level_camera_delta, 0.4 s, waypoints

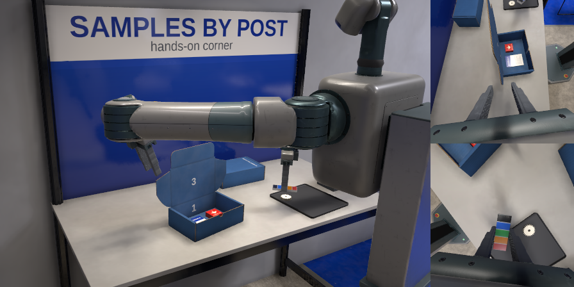R 306 680 1582, 0 100 0, 17 0 99, 36. L -210 539 1378, 27 93 27, 67 2 -74, 50. Base. Camera 1589, 1 30 95, 100 -3 0

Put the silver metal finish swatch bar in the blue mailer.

R374483482499557501498 L500500500 B500500500
